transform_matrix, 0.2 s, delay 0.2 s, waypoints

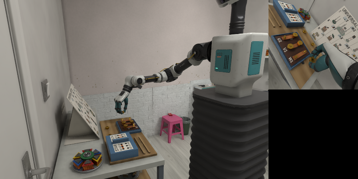R 433 -454 91, 0 0 -100, 95 31 0, 18, tips 15 30 124, 24 62 125, 6 63 125, -10 41 57, -21 41 52. Base. Camera 832 555 493, -43 -88 -23, -90 44 -3
matrix: -0.313 0.950 0.000 0.433 0.950 0.313 -0.003 -0.454 -0.002 -0.001 -1.000 0.091; gripper: 0.018; thumb: 0.015 0.030 0.124; index: 0.024 0.062 0.125; middle: 0.006 0.063 0.125; ring: -0.010 0.041 0.057; little: -0.021 0.041 0.052
base: 0.000 0.000 0.000

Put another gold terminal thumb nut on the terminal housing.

matrix: -0.861 0.509 0.000 0.449 0.509 0.861 -0.003 -0.426 -0.001 -0.002 -1.000 0.092; gripper: 0.004; thumb: 0.015 0.040 0.121; index: 0.023 0.058 0.123; middle: 0.006 0.059 0.124; ring: -0.009 0.041 0.057; little: -0.021 0.040 0.052
base: 0.000 -0.001 0.000
